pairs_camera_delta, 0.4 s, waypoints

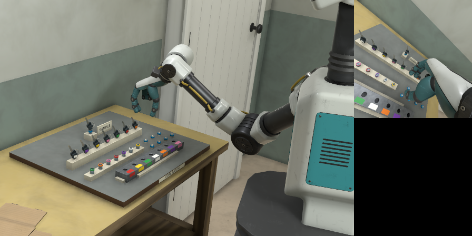R -104 -25 1647, -9 92 37, -84 -27 46, 43, tips 15 17 124, 24 74 126, 6 76 125, -10 40 66, -21 39 60. Base. Camera 773, 9 -92 -38

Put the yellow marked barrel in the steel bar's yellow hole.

position x=-16 y=+31 z=+0 rotation rx=+0.1 ry=+0.0 rz=+0.0 grip=-19 thumb thumb_x=+0 thumb_y=+9 thumb_z=+0 index index_x=+0 index_y=-9 index_z=+0 middle middle_x=+0 middle_y=-12 middle_z=+0 ring ring_x=+0 ring_y=+0 ring_z=+0 little little_x=+0 little_y=+0 little_z=+0 | base forward=+0 left=+0 turn_left=+0.0
